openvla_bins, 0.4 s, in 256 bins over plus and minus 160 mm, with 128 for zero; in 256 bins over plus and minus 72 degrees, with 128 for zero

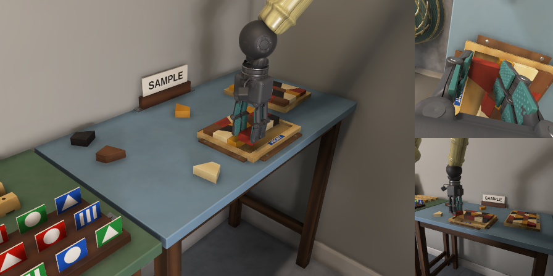R 106 -21 999, -4 88 48, -75 -34 56, 45. Camera 530, 4 -87 -48

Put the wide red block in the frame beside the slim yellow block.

127 130 128 128 128 128 88
